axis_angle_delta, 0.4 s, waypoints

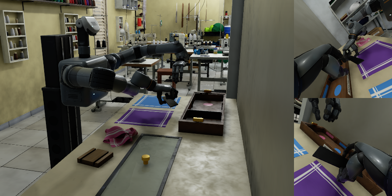R 521 46 85, 30 23 -92, 89 28 36, 23, tips 18 19 108, 26 73 109, 6 45 65, -13 42 58. L 524 200 175, 2 -45 -90, -4 89 -45, 22, tips 17 -28 124, 25 -66 125, 6 -66 125, -14 -66 121. Base. Camera 792 -1398 501, -26 93 -26, 96 27 -1

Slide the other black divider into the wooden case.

right position: 0.0 -0.1 0.6; rotation: 0.43 -0.72 0.54 3.4; gripper: 0.8; thumb: 0.1 0.3 -0.1; index: 0.0 -0.3 -0.1; middle: 0.0 0.0 0.0; ring: 0.0 -0.1 0.1
left position: -0.3 -1.0 0.0; rotation: -0.58 -0.18 -0.80 5.4; gripper: 2.2; thumb: 0.0 0.0 0.0; index: 0.0 0.0 0.0; middle: 0.0 0.0 0.0; ring: 0.0 0.0 0.0
base: 0.0 0.0 0.0
